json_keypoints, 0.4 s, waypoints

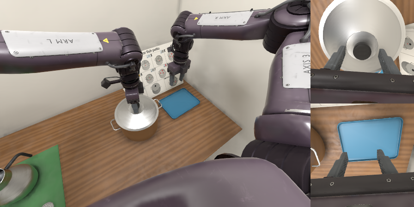R 557 -320 182, 0 0 -100, 23 -97 0, 59. L 472 -63 196, 0 0 -100, 98 -19 0, 68. Base. Camera 128 -30 622, 58 -22 -79, -36 -93 0
{"right": {"points": [556.8, -319.7, 302.2, 547.3, -281.2, 182.2, 565.8, -358.4, 182.2]}, "left": {"points": [472.4, -63.0, 315.6, 515.5, -71.3, 195.7, 429.3, -55.0, 195.6]}, "base": [0.0, 0.0, 0.000]}

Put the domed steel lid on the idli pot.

{"right": {"points": [556.4, -319.6, 302.4, 546.9, -281.2, 182.4, 565.4, -358.4, 182.5]}, "left": {"points": [471.9, -63.0, 380.0, 521.2, -72.5, 260.1, 423.0, -53.9, 259.9]}}
